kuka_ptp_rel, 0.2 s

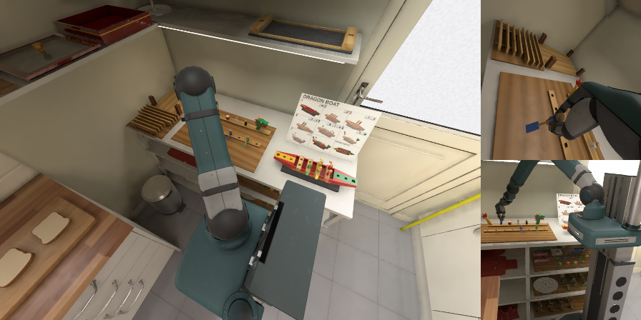R joints 48 45 95 4 0, 497 -466 972, 0 0 -100, 67 -74 0, 7, tips 15 30 124, 16 60 126, 7 45 62. Torso joints 730. Base. Head -65 55. Camera -27 107 1671, 24 -52 -82, -91 -42 0

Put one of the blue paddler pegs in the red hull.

PTP_REL {A1 -0.03, A2 0.11, A3 -0.17, A4 0.07, A5 0.00}
GRIP(0.0)
SET_base({forward -16.9, left 0.0, turn_left 0.00})
